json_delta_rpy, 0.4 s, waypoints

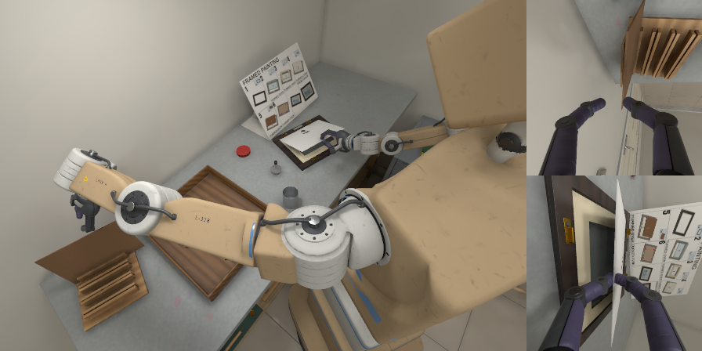R 588 -102 72, 82 27 -50, 50 10 86, 0, tips 0 -5 145, 0 6 146. L 437 781 253, 11 60 -79, -95 -18 -27, 25, tips 0 21 146, 0 -20 147. Base. Camera -98 384 872, 60 -17 -78, -36 -93 -7

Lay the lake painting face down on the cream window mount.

{"right": {"position": {"x": -3.7, "y": -1.4, "z": -15.2}, "rotation": {"roll": -1.0, "pitch": 3.3, "yaw": 0.0}, "thumb": {"thumb_x": 0.0, "thumb_y": 27.6, "thumb_z": -19.1}, "index": {"index_x": 0.0, "index_y": -40.2, "index_z": -31.0}}, "left": {"position": {"x": 0.9, "y": -0.6, "z": 0.0}, "thumb": {"thumb_x": 0.0, "thumb_y": 0.2, "thumb_z": 0.1}, "index": {"index_x": 0.0, "index_y": -0.5, "index_z": -0.3}}, "base": {"forward": 0.2, "left": 0.8, "turn_left": 0.0}}
